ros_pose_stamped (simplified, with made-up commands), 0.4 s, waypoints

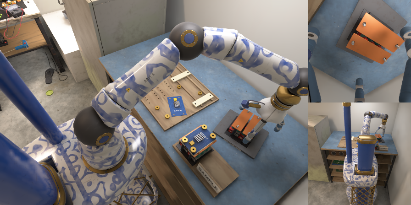R 549 -258 987, 0 9 -100, 97 23 2, 142, tips 0 -81 147, 71 41 147, -70 40 147. Base. Camera 16 -317 1597, 38 48 -79, 79 -61 2
pose: {position: {x: 0.5490, y: -0.2576, z: 0.9867}, orientation: {x: -0.621, y: -0.783, z: -0.036, w: 0.026}}
gripper: {position: 0.1421}
thumb: {thumb_x: 0.0000, thumb_y: -0.0811, thumb_z: 0.1467}
index: {index_x: 0.0706, index_y: 0.0405, index_z: 0.1466}
middle: {middle_x: -0.0703, middle_y: 0.0402, middle_z: 0.1465}
base: {forward: 0.0000, left: 0.0000, turn_left: 0.000}

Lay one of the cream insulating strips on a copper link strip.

pose: {position: {x: 0.5497, y: -0.2500, z: 0.9864}, orientation: {x: -0.643, y: -0.765, z: -0.034, w: 0.028}}
gripper: {position: 0.1375}
thumb: {thumb_x: 0.0000, thumb_y: -0.0734, thumb_z: 0.1466}
index: {index_x: 0.0659, index_y: 0.0383, index_z: 0.1466}
middle: {middle_x: -0.0656, middle_y: 0.0377, middle_z: 0.1464}
base: {forward: 0.0000, left: -0.0002, turn_left: 0.000}
